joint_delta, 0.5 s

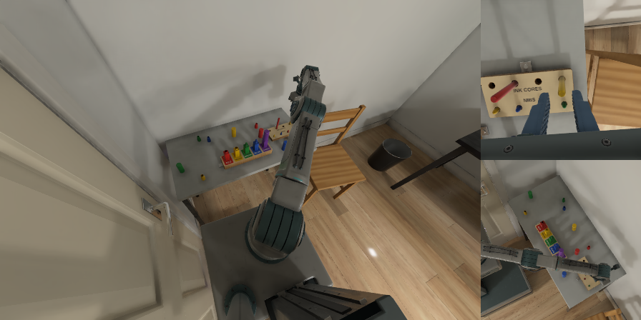R joints 41 74 15 29 -11 73 -39, 653 -444 137, 10 1 -100, 6 -100 0, 28. Torso joints 594. Base. Head -19 55. Camera -9 127 774, 54 -18 -82, -32 -95 0

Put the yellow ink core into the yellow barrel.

R488572496422500505493500 B500500500
